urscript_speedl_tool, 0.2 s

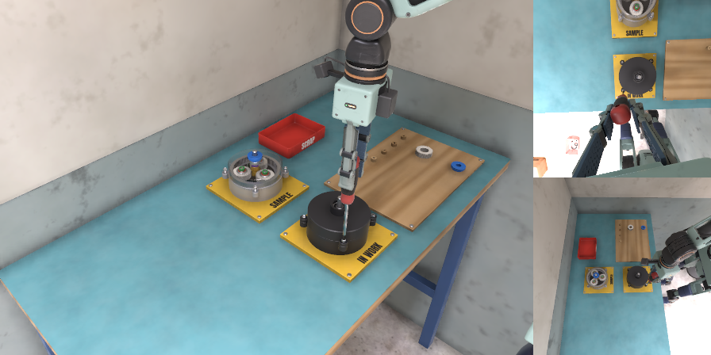R 146 489 665, -1 100 0, 51 0 86, 32. Base. Camera 1583, -1 60 80, 100 1 0

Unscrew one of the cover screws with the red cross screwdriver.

speedl(in_tool([-0.006, 0.001, 0.000, 0.00, 0.00, -2.14]), a=5)
rq_move(255)
set_base([0.000, 0.000, 0.00])
